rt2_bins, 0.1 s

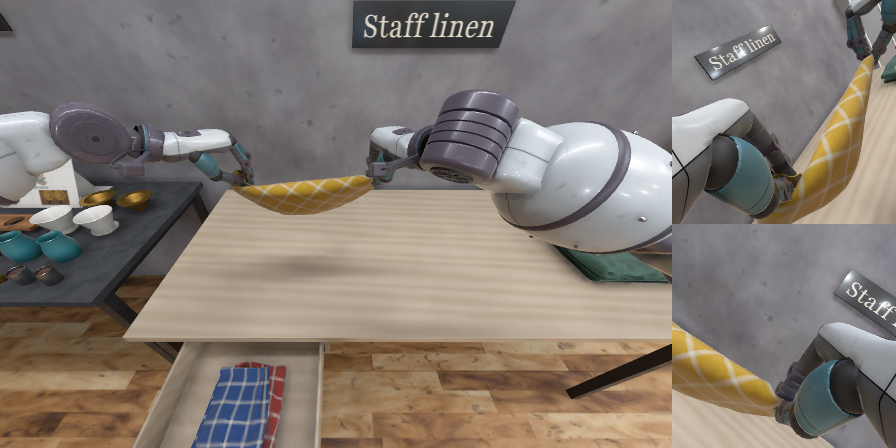R 651 -90 1208, 41 8 -91, 89 19 41, 0, tips 20 55 152, 31 65 156, 4 59 154. L 682 226 1188, 29 -30 -91, -65 64 -42, 0, tips 21 -54 151, 30 -67 155, 6 -68 155. Base. Head 0 40. Camera 199 0 1457, 77 0 -64, 0 -100 0

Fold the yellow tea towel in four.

0 128 128 128 128 128 128 255 128 128 128 128 128 128 128 128 128 128 128 128 128 128 128 255 128 128 128 128 128 128 128 128 128 128 128 128 128 128
